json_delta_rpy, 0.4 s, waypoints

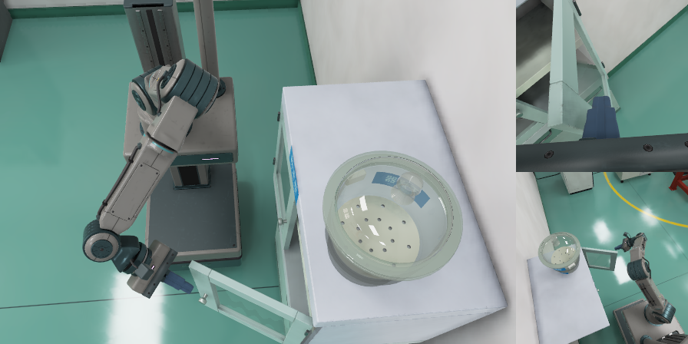R 615 79 1101, 31 68 -67, 80 -56 -20, 0. Camera 875 201 2068, -49 6 -87, 8 100 2

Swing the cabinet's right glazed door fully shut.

{"arm": {"position": {"x": -2.2, "y": 2.6, "z": -15.4}, "rotation": {"roll": -0.1, "pitch": 0.4, "yaw": 0.0}}}
